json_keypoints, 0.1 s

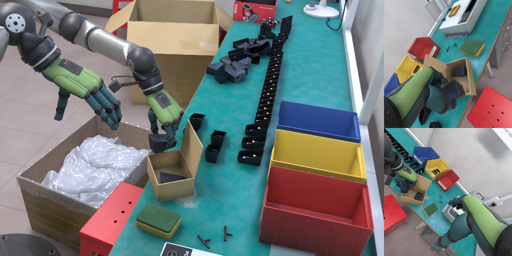R 582 -167 314, 0 0 -100, 99 17 0, 96, tips 15 -12 123, 21 106 124, 4 106 125, -13 107 122, -28 104 102. L 678 66 110, -3 9 -100, -82 56 8, 24, tips 15 -20 124, 15 -72 126, 6 -45 63, -10 -43 56, -22 -42 51. Camera 912 -800 768, -14 81 -57, 98 20 4
{"right": {"points": [581.6, -166.9, 433.7, 524.5, -176.8, 313.7, 638.8, -157.1, 313.7], "thumb": [14.9, -12.0, 123.1], "index": [21.1, 105.6, 124.2], "middle": [3.9, 106.3, 125.3], "ring": [-12.6, 106.7, 121.6], "little": [-28.2, 104.3, 102.2]}, "left": {"points": [681.4, 55.6, 229.0, 659.7, 78.7, 111.2, 695.7, 54.3, 107.9], "thumb": [14.9, -19.8, 124.5], "index": [15.0, -71.6, 125.6], "middle": [6.4, -45.1, 62.9], "ring": [-9.8, -43.0, 55.8], "little": [-21.9, -42.0, 51.1]}}

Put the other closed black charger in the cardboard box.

{"right": {"points": [581.7, -167.0, 433.6, 524.5, -176.8, 313.6, 638.8, -157.1, 313.6]}, "left": {"points": [694.1, 36.9, 230.0, 682.4, 56.9, 111.5, 703.0, 37.9, 109.6], "thumb": [16.1, -31.9, 122.5], "index": [16.3, -59.7, 123.4], "middle": [6.4, -44.4, 62.5], "ring": [-9.9, -43.2, 55.6], "little": [-21.5, -42.0, 51.3]}}
